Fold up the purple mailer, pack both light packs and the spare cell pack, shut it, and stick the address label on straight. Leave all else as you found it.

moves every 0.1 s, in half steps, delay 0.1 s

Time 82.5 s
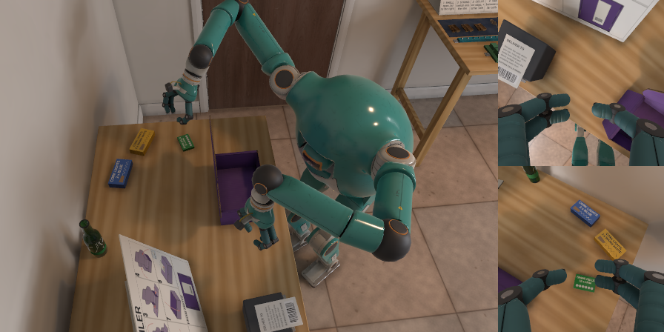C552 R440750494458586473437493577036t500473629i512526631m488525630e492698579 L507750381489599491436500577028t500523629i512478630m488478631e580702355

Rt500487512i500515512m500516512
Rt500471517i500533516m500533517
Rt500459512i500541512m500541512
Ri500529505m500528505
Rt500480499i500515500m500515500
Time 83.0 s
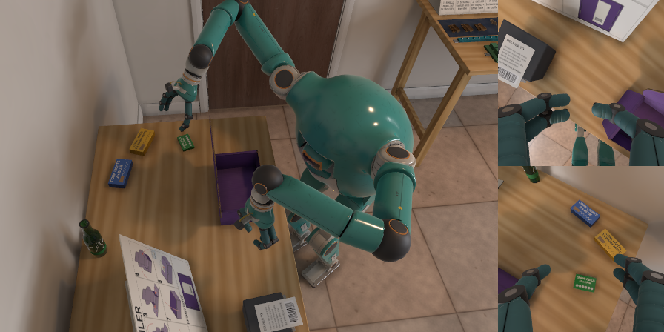C552 R440750494458586473437493577117t500433647i512567648m488567648e492698579 L507750381489599491436500577028t500523629i512478630m488478631e580702355

Rt500492499i500507499m500507499
Rt500496499
hold
R489504491509486503500
R471510482521464506500
R460514475528452508500
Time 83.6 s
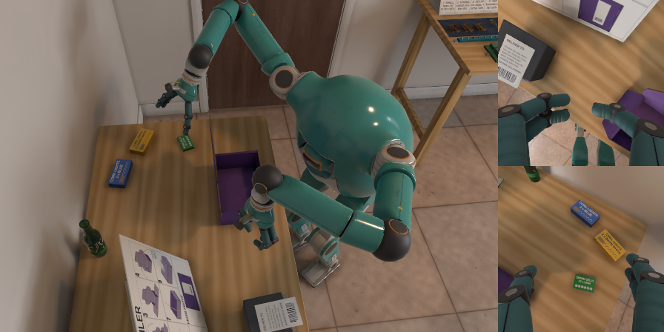C552 R440750493458587474434490574126t500425645i512574647m488574647e490699579 L507750381489599491436500577028t500523629i512478630m488478631e580702355

R458516474530450509500
R460514473530450509500
R460514473530450509500
R460514475528452510500
R462514474528452508500
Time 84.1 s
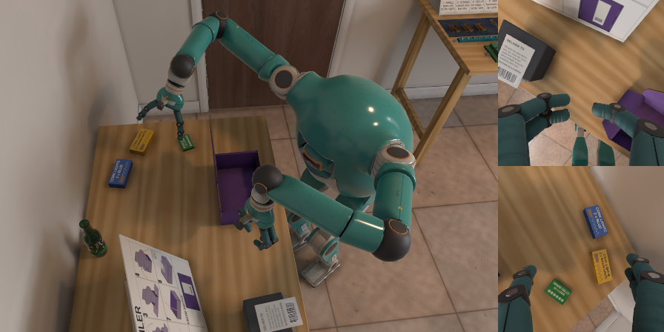C552 R429755486462590480410470531126t500424645i512574647m488574647e474712569 L507750381489599491436500577028t500523629i512478630m488478631e580702355

R462514474528450508500
R460514473528448508500
R460514475527448506500e469524451
R460514475527450506500e476516451
R460514475527450504500
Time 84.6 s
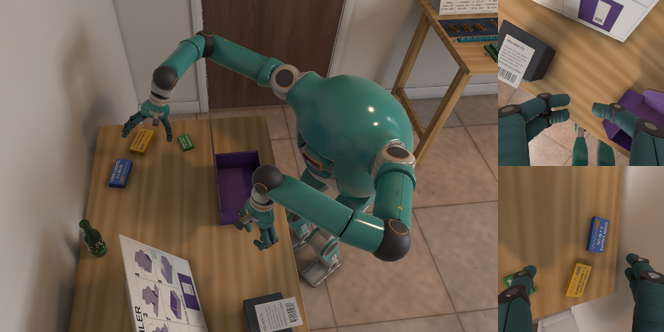C552 R417759479465593487411463473126t500424645i512574647m488574647e462722553 L507750381489599491436500577028t500523629i512478630m488478631e580702355

R462516473526448502500
R462512473524446503500
R460514475524448503500
R460514475524448503500
R460514473525446500500
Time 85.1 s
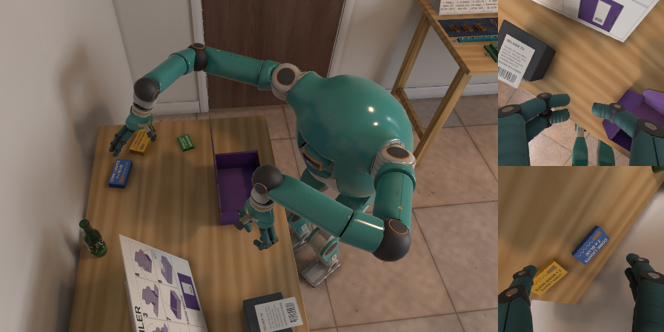C552 R407763473468595492433472431126t500424645i512574647m488574647e458726542 L507750381489599491436500577028t500523629i512478630m488478631e580702355

R460514473525446500500
R462514473525446500500
R462516474525448500500
R462514474523448501500
R473510481517462501500
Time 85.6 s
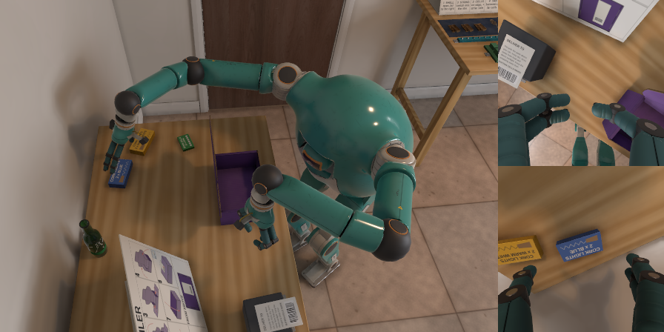C552 R397767466471596500476492403126t500424645i512574647m488574647e455727525 L507750381489599491436500577028t500523629i512478630m488478631e580702355

R489504493
R497500499
hold
R500502500500500500500
R499526504
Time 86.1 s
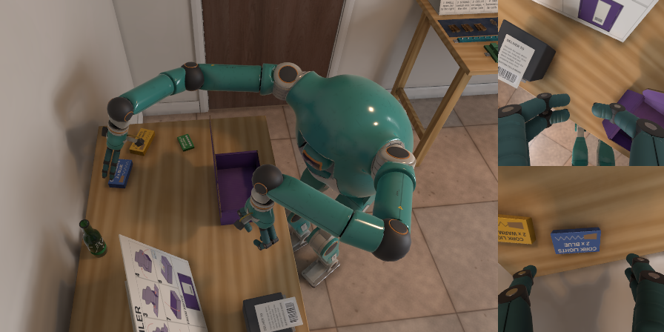C552 R393768463471596502492500400126t500424645i512574647m488574647e455727519 L507750381489599491436500577028t500523629i512478630m488478631e580702355

R497560511
R496574514e502526525
R495572512t500502500i500498500m500498500
R498564507500498500500t500502501
R501560502t500506502i500496501m500496501
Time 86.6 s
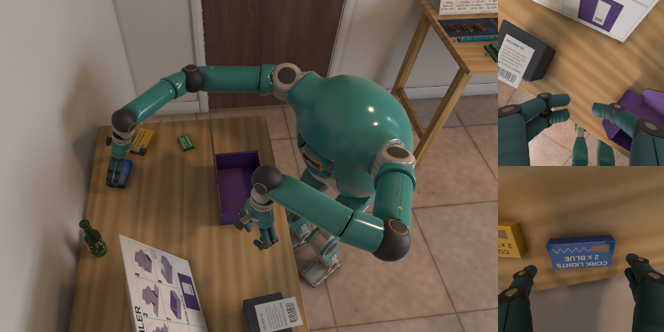C552 R392784466471596502492500400126t500426645i512573647m488573647e455732523 L507750381489599491436500577028t500523629i512478630m488478631e580702355

R500540500t500504500i500497500m500497500
R499518498t500502501i500499501m500498501
Rt500498499i500501500m500501500
Rt500499500i500499500m500499500
Rt500499499i500501499m500501499
Rt500504499i500497499m500497499
Ri500497499m500497499
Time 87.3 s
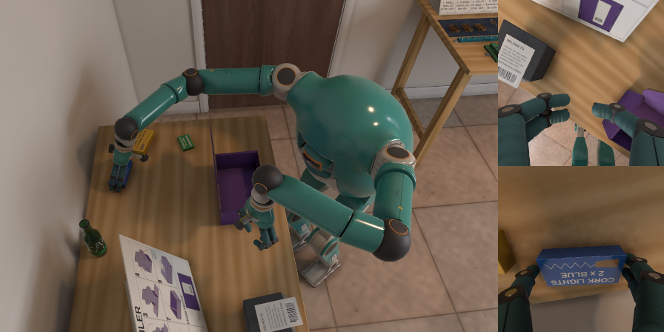C552 R392791466471596502493500400124t500429646i512570647m488570647e455737523 L507750381489599491436500577028t500523629i512478630m488478631e580702355

Rt500504500i500496500m500496500
Rt500504500i500496500m500495500
Ri500495500m500495500
Rt500503500m500495500
Rt500502500i500496500m500495500
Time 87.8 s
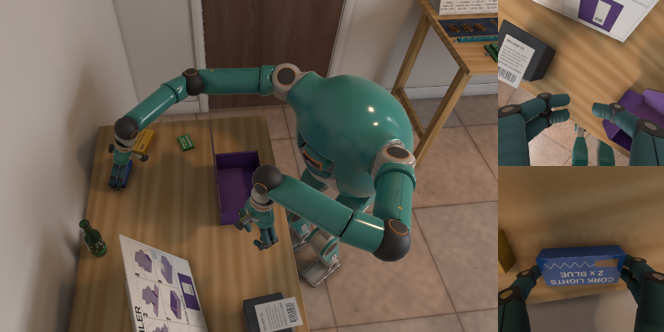C552 R392791466471596502493500400110t500435646i512563647m488563647e455737524 L507750381489599491436500577028t500523629i512478630m488478631e580702355

Rt500502500i500496500m500495500
Rt500498500i500496500m500501500
Ri500500499m500501500
Rt500504501i500499500m500497500
Rt500509502i500496501m500493501
Rt500512501i500492501m500491501
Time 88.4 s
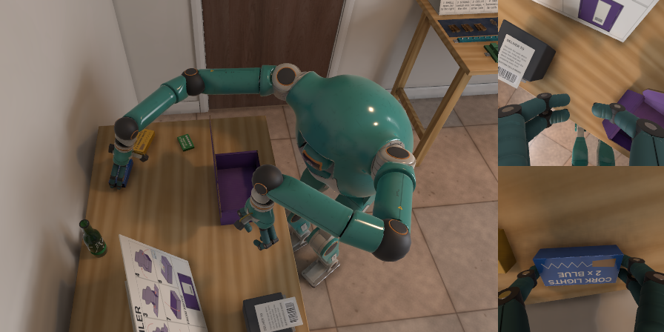C552 R392791466471596502493500400108t500435646i512560646m488560646e455737524 L507750381489599491436500577028t500523629i512478630m488478631e580702355

hold
Rt500510501i500491501m500491501
hold
Rm500491501
Ri500492501
R503468503
R509424508
R523404524
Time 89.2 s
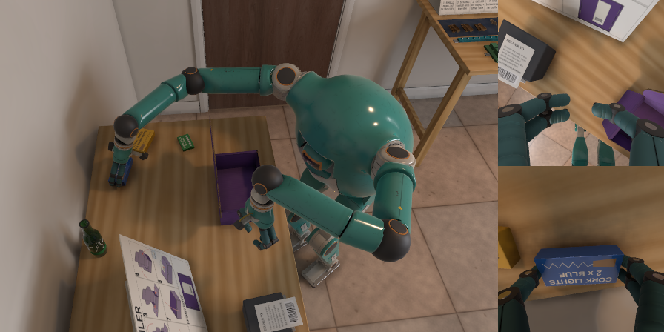C552 R393786467471596502493500400105t500437646i512559647m488559647e455736524 L507750381490599491436500577028t500523629i512478630m488478631e580702355

R540412544
R550420555
R555422558e518456574
R555420558
R554420556
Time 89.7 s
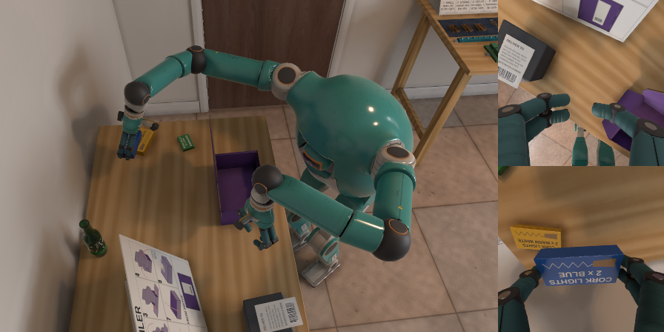C552 R404763479470596502493500400105t500437646i512559647m488559647e457725539 L507750381489599491436500577028t500523629i512478630m488478631e580702355

R554422556
R552422557
R554424556
R557428551
R564438542
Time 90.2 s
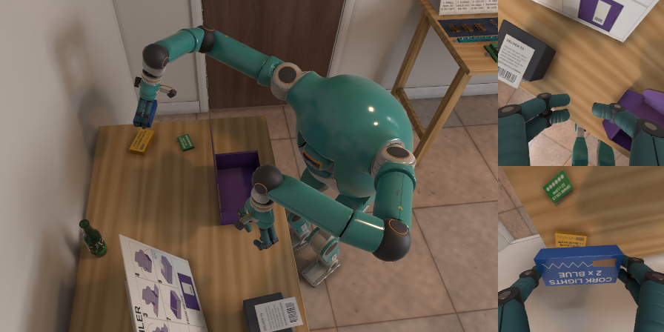C552 R419741494471596502493500400105t500437646i512559647m488559647e464714554 L507750381489599491436500577028t500523629i512478630m488478631e580702355

R572448533
R583462521
R591476508
R599488499
R604496491500500500500
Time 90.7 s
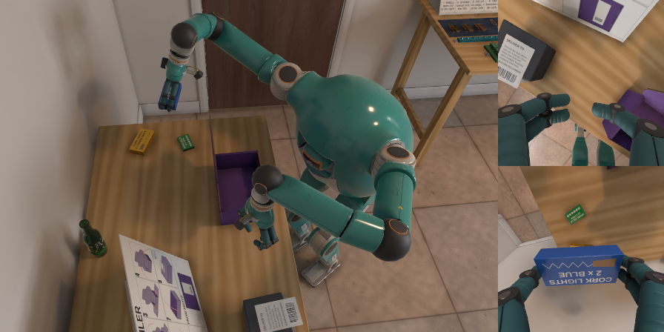C552 R444730500471596502493500400105t500437646i512559647m488559647e472708565 L507750381489599491436500577028t500523629i512478630m488478631e580702355

R609500486
R610500483e498484488
R610502483e496478482
R610502483e491474473
R603504479e481476456
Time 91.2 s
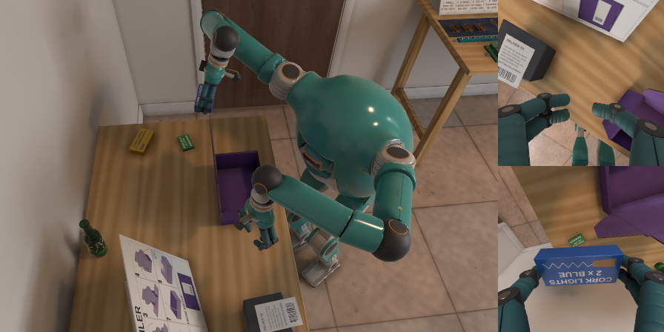C552 R471730497470595502493500400105t500437646i512559647m488559647e472704563 L507750381490599491436500577028t500523629i512478630m488478631e580702355

R592508472e476474438
R572516458501500497500
R553524443
R531534427e475480411
R513538416e486478418
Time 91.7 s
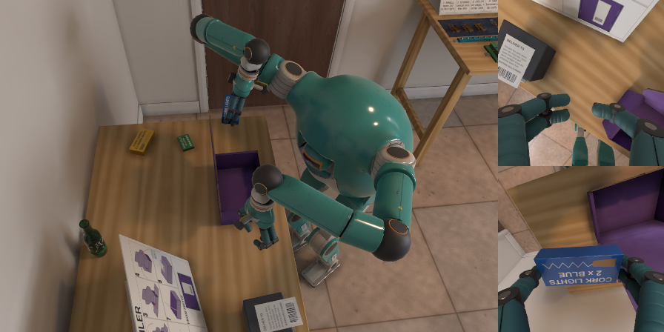C552 R491735484470596503493501400105t500437646i512559647m488559647e465697541 L507750381490599491436500577028t500523629i512478630m488478631e580702355

R499544406e487488414
R491548402e489494415
R488548399e493498414
R486548399e493510414
R492536429
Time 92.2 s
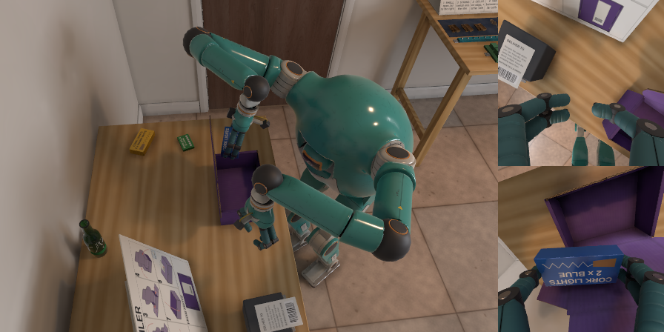C552 R489748458471596503493501400105t500437646i512559647m488559647e462696517 L507750381489599491436500577028t500523629i512478630m488478631e580702355

R496516470
hold
hold
hold
hold
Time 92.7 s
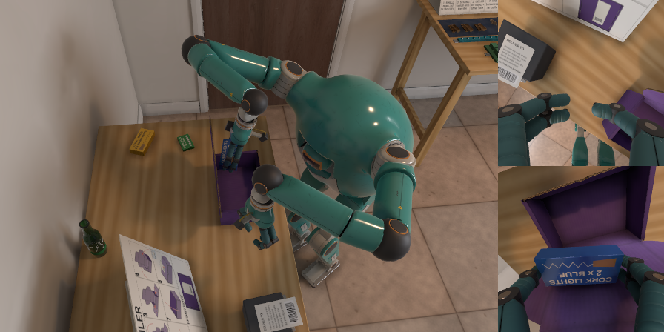C552 R489750455471596502493500400105t500437646i512559647m488559647e462697513 L507750381489599491436500577028t500523629i512478630m488478631e580702355

hold
R497498499
hold
hold
hold
B495503500
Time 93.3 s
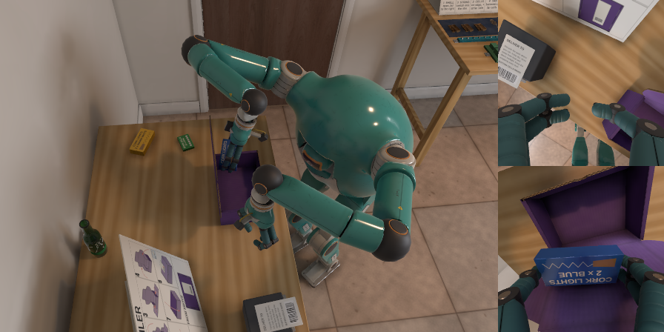C552 R489750454471596502493500400105t500437646i512559647m488559647e462697513 L507750381489599491436500577028t500523629i512478630m488478631e580702355

B483510500
B469517499
B458523499
B455525500
B459523500
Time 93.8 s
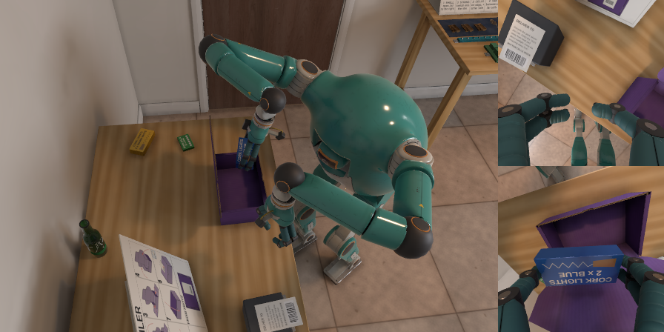C552 R505750457471596502493500400105t500437646i512559647m488559647e475697516 L523750384490599491437500577028t500523629i512478630m488478631e593702357

B468518499
B483510499
hold
hold
hold
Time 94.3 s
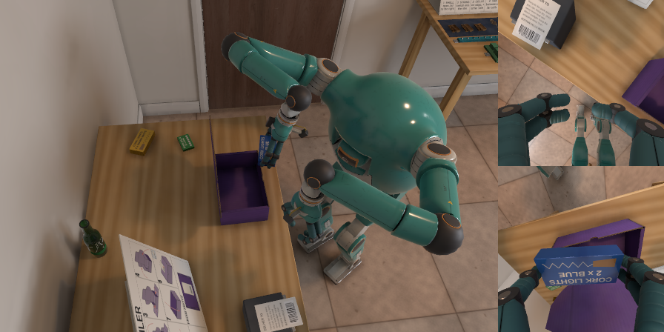C552 R518750459471596502493500400105t500437646i512559647m488559647e491697518 L536750385489599491437500577028t500523629i512478630m488478631e609702359

hold
hold
hold
hold
R472520486500492500500
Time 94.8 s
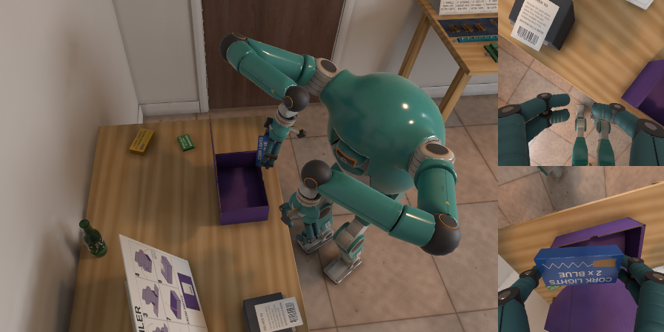C552 R517750459471596502493500400105t500437646i512559647m488559647e491697518 L535750385489599491437500577028t500523629i512478630m488478631e608702359

R447538473500484500500
R435546469500480500500
R434544467500480500500
R436544466500480500500
R441542469498482501500
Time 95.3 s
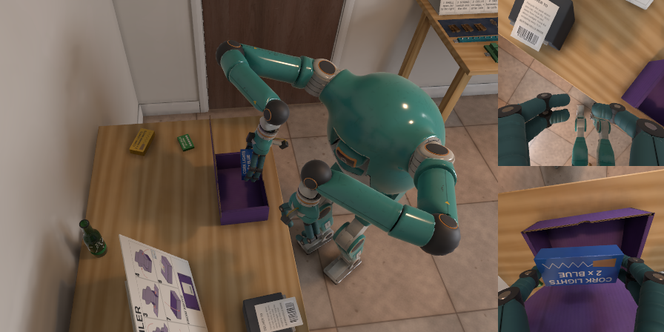C552 R503760451471596498508501400105t500437646i512559647m488559647e488705519 L535750385489599491437500577028t500523629i512478630m488478631e608702359

R462526481498490501500
hold
hold
hold
R500526500e499504498
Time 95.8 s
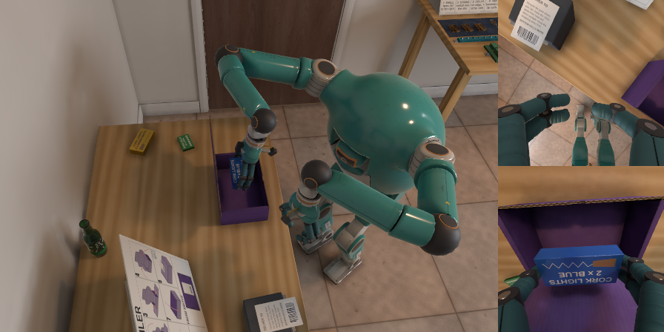C552 R497765448471596496514500401105t500437646i512559647m488559647e487709520 L535750385489599491437500577028t500523629i512478630m488478631e608702359

R500554500
R500570500
R500576500
R499572498
R500566500
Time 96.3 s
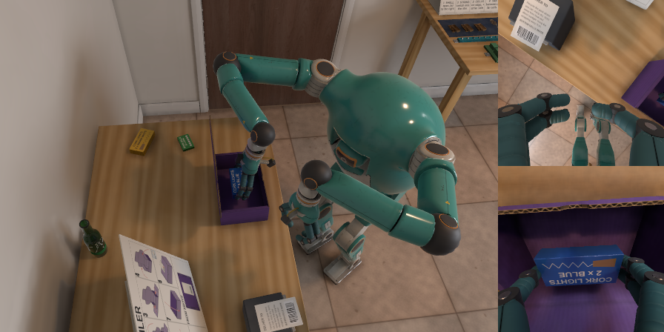C552 R497781448471596496514500401105t500437646i512559647m488559647e485715519 L535750385489599491437500577028t500523629i512478630m488478631e608702359

R500548500
R500532500t500507501i500495501m500493501
Rt500502500i500498500m500498500
R500504500t500499500i500501500m500501500
Rt500498500i500502500m500502500
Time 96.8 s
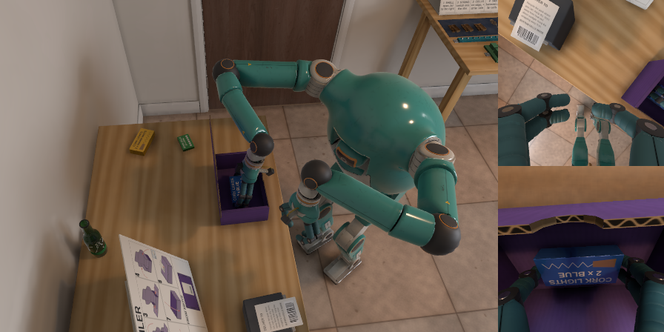C552 R497790448471596496514500401107t500436645i512560646m488560646e484721518 L535750385489599491437500577028t500523629i512478630m488478631e608702359

Rt500497500i500503500m500503500
Rt500496500i500504500m500504500
Rt500494500i500509500m500509500
hold
Rt500498500
hold
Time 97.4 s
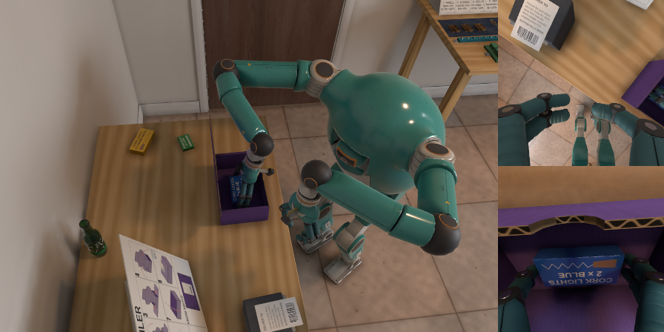C552 R497790448471596496514500401124t500428645i512570646m488570646e484722518 L535750385489599491437500577028t500523629i512478630m488478631e608702359

hold
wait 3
R500454500e504468501
R501406502t500497500i500503500m500503500
R501390510t500496500i500504500m500504500
R500400521500502500500
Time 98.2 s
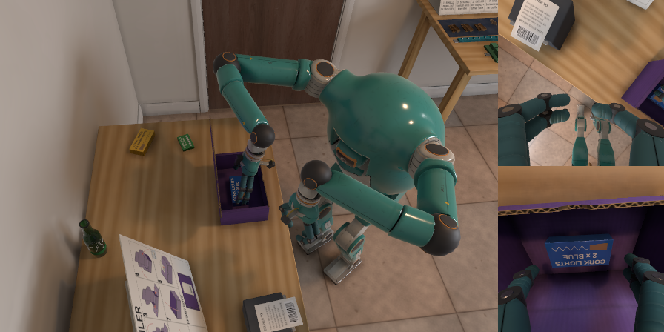C552 R497774449471596496514500401126t500426645i512573646m488573646e486713520 L535750385489599491437500577028t500523629i512478630m488478631e608702359

R498414545500504500500
R496426566500506500500
R495434582501506502500
R496438590503506501500e522470587
R496440590502508499500e528472587
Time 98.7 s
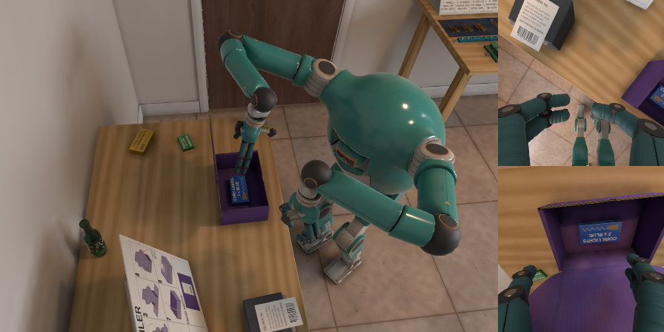C552 R496755464470595496510499401126t500425645i512574646m488574646e488706534 L535750385489599491437500577028t500523629i512478630m488478631e608702359

R496440590500508500500
R492442591500508500500
R487444590502508499500
R476452581502506499500
R461462576500506500500
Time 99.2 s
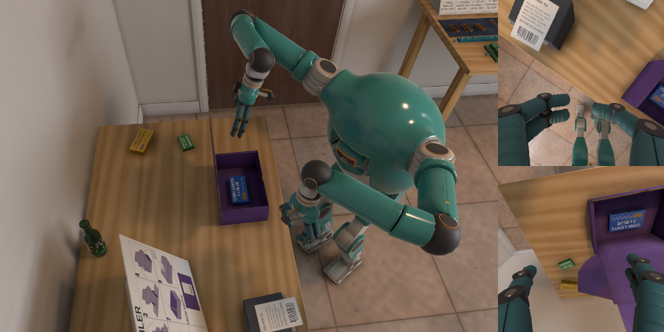C552 R493739489470595499503499400126t500425645i512574646m488574646e497701559 L535750385489599491437500577028t500523629i512478630m488478631e608702359

R443474571500508500500
R431484565503508501500
R419492560503508501500
R409496557500508500500
R404500554500508500500
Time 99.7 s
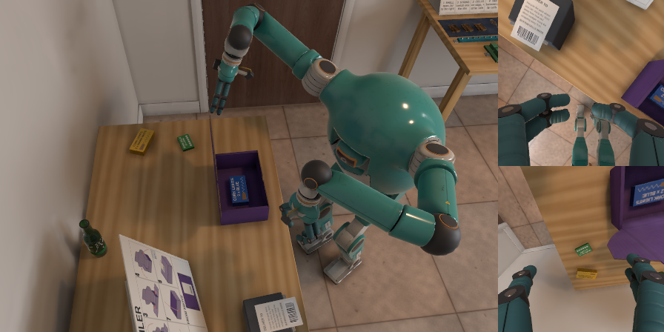C552 R475734507470595501496500400126t500425645i512574646m488574646e506704574 L535750385489599491437500577028t500523629i512478630m488478631e608702359

R403502552501508502500
R405508544501508502500
R409516530501508502500
R411528512501506502500
R413538497500506500500
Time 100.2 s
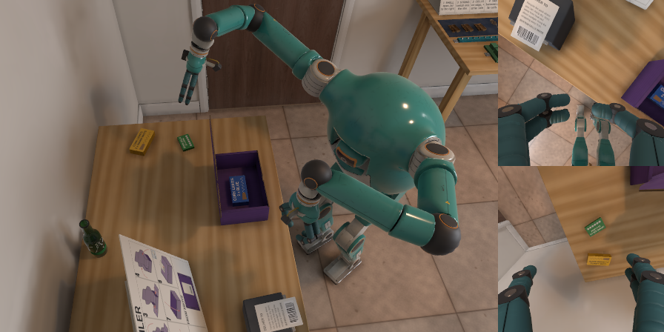C552 R449737518471596503489500401126t500425645i512574646m488574646e507706575 L535750385489599491437500577028t500523629i512478630m488478631e608702359

R415548479500508500500
R416556466501508502500e459506444
R417562460501506502500e459506438
R419562457499506503500
R421564456498508501500
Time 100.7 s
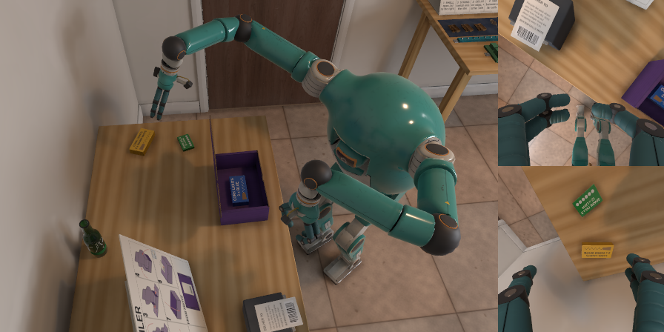C552 R426751512471596506483501402126t500425645i512574646m488574646e497708562 L535750385489599491437500577028t500523629i512478630m488478631e608702359

R421564456498508501500
R420564454500506500500
R423560456500506500500
R452538469
R483512487499502503500
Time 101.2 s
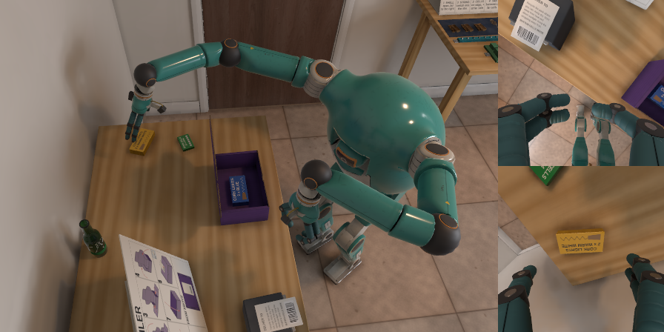C552 R405768501473596507476501403126t500425645i512574646m488574646e486717535 L535750385489599491437500577028t500523629i512478630m488478631e608702359

R499500498
hold
R499506498
R501536504
R501566508
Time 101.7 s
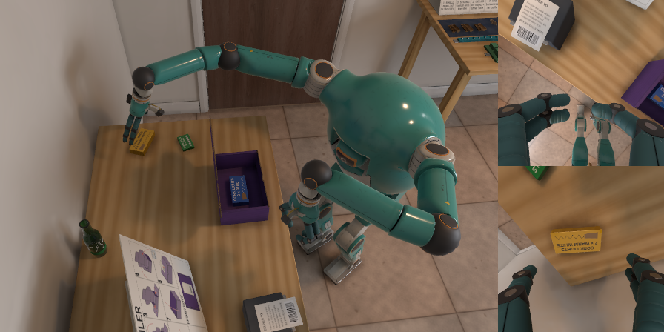C552 R405769501472596507476500403126t500425645i512574646m488574646e486717535 L535750385489599491437500577028t500523629i512478630m488478631e608702359

R499576511e501522515
R500570506500498500500t500505500i500495500m500495500
R501564504t500504501i500497501m500497501
R502556499t500507503i500495502m500495502
R500532500t500501500i500499500m500499500
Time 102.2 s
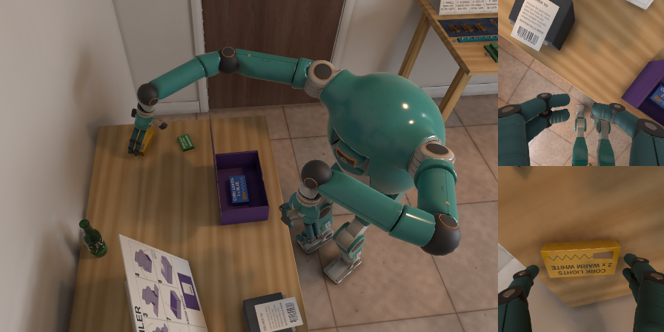C552 R405790503472596507477500403125t500429646i512571647m488571647e485725538 L535750385489599491437500577028t500523629i512478630m488478631e608702359

R500510500t500504501i500496501m500496501
Rt500506501i500495501m500494501
Rt500501499i500499499m500499499
Rt500501499i500498499m500498499
Rt500500498m500499498
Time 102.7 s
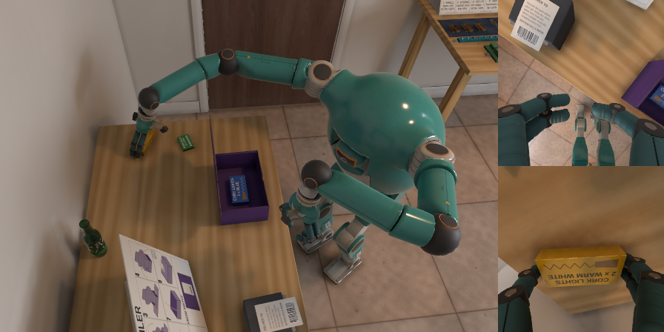C552 R405791503472596507477500403115t500434647i512566648m488566648e485726538 L535750385489599491437500577028t500523629i512478630m488478631e608702359

Rt500502499i500497499m500497499
Rt500503500i500496500m500496500
Rt500504500i500496500m500495500
Ri500496500m500495500
Rt500500499i500496500m500499500
Rt500499500i500501500m500499500
Rt500504501i500499500m500497501
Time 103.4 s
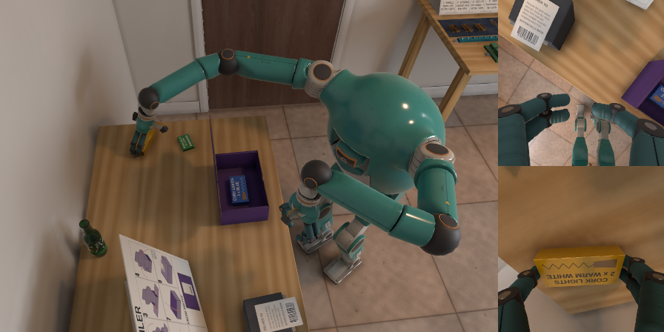C552 R405791503472596507477500403107t500436645i512561647m488561646e485726538 L535750385489599491437500577028t500523629i512478630m488478631e608702359

Rt500508502i500496501m500493501
Rt500510502i500493501m500492501
Rm500492501
Rt500510501i500492501m500491501
Rm500491501
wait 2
R507458502
R520422508
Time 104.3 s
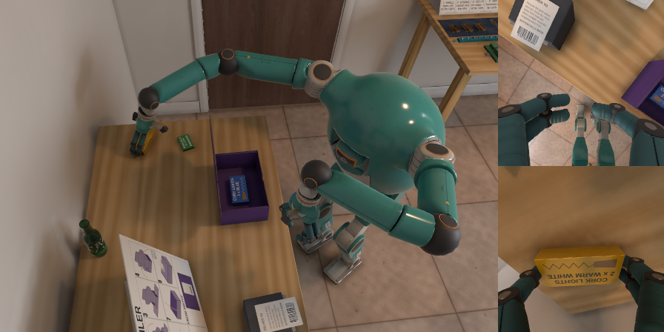C552 R406790503472596507477500403105t500438646i512560647m488560646e485726538 L535750385489599491437500577028t500523629i512478630m488478631e608702359

R550424519501496502500
R581452528500494500500
R595466534500494500500
R600468537500494500500
R604468536500492500500
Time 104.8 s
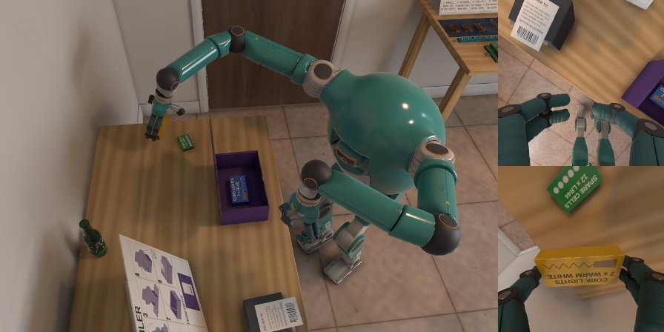C552 R426773511470595505481500402105t500438646i512560647m488560646e495714562 L535750385489599491437500577028t500523629i512478630m488478631e608702359

R604468536499492498500
R602470536501494497500
R602470536501494497500
R604470536499492498500
R602468536499492498500e572488559
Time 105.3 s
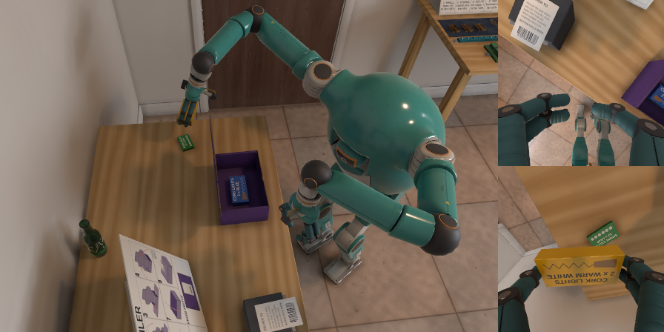C552 R454765520469595503488500401105t500438646i512560647m488560646e512707581 L535750385489599491437500577028t500523629i512478630m488478631e608702359

R602468536499494498500e572496554
R600470530499494498500e570500549
R590476517502492499500e555500535
R579482497501492497500e534502520
R565488473501492497500e503500501
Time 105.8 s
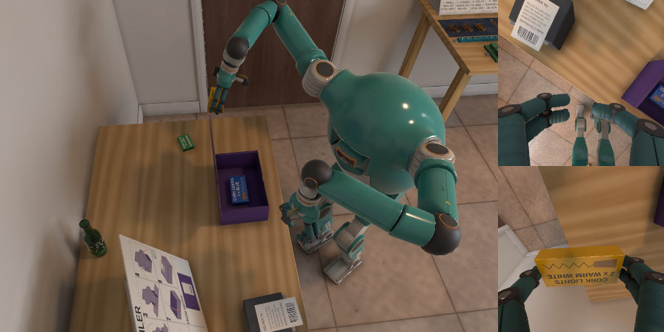C552 R477757526469595502494500400105t500438646i512560647m488560646e527707592 L535750385489599491437500577028t500523629i512478630m488478631e608702359

R551494450499494498500e472500484
R534502424499494498500
R523508404499492498500
R518512393501492497500
R515512390500494500500
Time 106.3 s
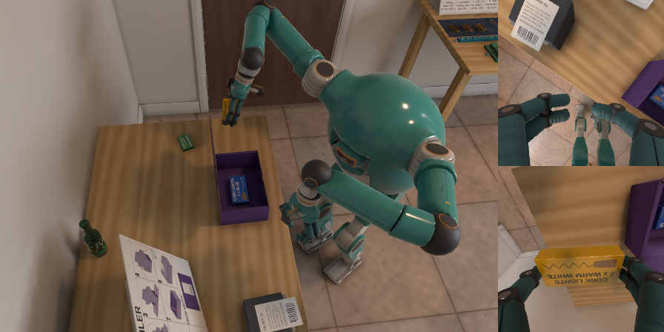C552 R489758505470595500502500400105t500438646i512560647m488560646e511706579 L535750385489599491437500577028t500523629i512478630m488478631e608702359

R515512390500494500500
R515512392499492498500e424506388
R514512388497492499500e436506382
R515512390498492501500e449508382
R517514389500492500500e458514377
